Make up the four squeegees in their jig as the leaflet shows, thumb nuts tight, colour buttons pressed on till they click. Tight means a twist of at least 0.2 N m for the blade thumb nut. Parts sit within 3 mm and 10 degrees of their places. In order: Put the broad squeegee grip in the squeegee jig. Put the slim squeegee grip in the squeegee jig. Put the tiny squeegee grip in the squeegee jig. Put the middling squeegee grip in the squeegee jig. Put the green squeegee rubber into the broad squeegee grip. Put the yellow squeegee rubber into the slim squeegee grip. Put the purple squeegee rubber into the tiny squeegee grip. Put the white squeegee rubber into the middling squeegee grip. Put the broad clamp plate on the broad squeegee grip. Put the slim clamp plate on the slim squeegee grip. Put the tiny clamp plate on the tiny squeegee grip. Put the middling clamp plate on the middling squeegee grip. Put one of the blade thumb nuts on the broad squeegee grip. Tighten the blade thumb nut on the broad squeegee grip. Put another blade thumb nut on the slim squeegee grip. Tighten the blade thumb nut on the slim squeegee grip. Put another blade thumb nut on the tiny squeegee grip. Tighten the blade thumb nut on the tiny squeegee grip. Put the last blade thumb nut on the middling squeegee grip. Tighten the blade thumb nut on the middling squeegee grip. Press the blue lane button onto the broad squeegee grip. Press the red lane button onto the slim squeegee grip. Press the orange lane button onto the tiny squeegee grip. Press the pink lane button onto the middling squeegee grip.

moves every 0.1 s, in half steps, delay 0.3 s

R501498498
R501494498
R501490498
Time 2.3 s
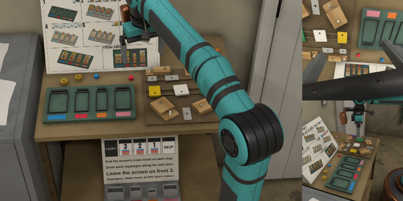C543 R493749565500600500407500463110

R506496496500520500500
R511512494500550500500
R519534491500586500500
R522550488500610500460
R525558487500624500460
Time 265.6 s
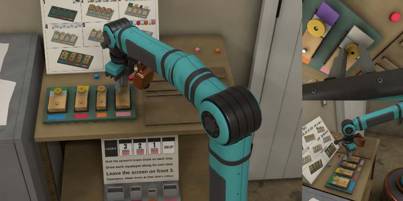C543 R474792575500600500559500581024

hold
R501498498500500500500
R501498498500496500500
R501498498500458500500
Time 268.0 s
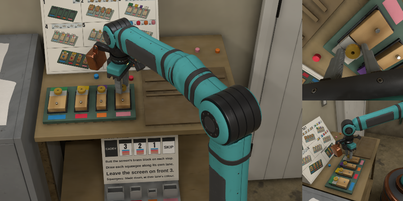C543 R474792575500600500466500406034

R502498501500364500500
R501496498500362500500
R501496498500364500500
R501498498500364500500
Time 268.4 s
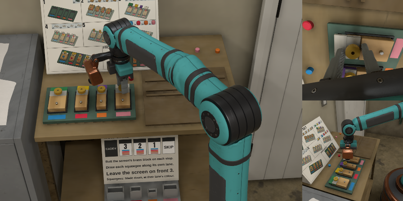C543 R474792575500600500547500412034

R501498498500378500500
R500498500500396500500
R501498498500432500500
R501498498501464498500
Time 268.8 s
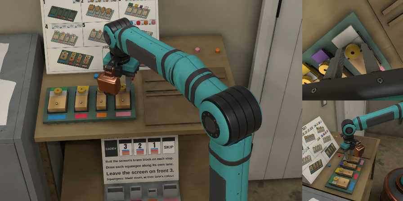C543 R474792575500600500597500475034

hold
hold
hold
R503498499500502500466
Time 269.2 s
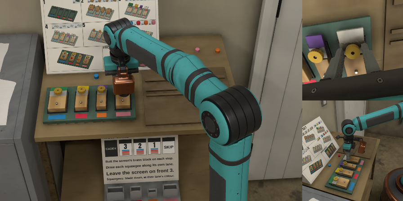C543 R474792575500600500599500515034

hold
hold
hold
hold
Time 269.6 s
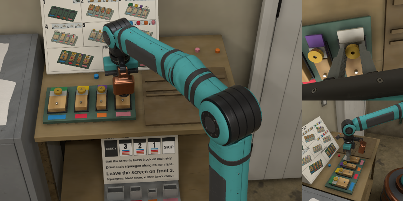C543 R474792575500600501599500515024

R500498500500532500500
R500498500499578502500
R500498500499618502500
R503498499500634500500
R501498498502636501500
R501500498502636501500
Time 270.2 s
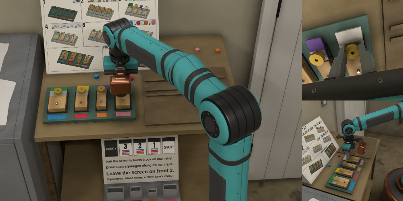C543 R474792575500600500600500497024

R501500498502636501500
R503500499499636502500
R503500499502636501500
R502500501502638501500
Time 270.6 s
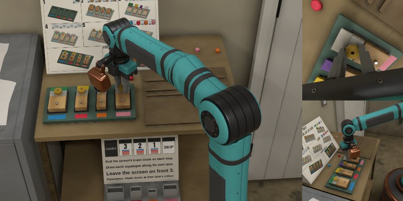C543 R474792575501600500574500432024

R500500500502638501500
R500500500502638501500
R500500500502636501500
R500500500502636501500
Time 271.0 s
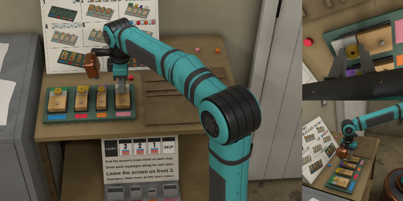C543 R474792575500600500489500401024

R502500501502636501500
R502500501503636499500
R502500501503636499500
R502500501501638498500
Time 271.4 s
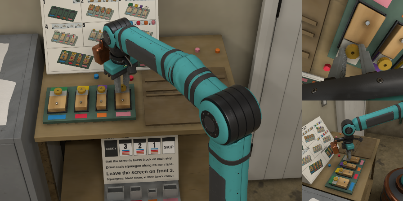C543 R474792575500600499425500433024

R502500501500638500500
R502500501500638500500
R503500499501636498500
R503500499501636498500
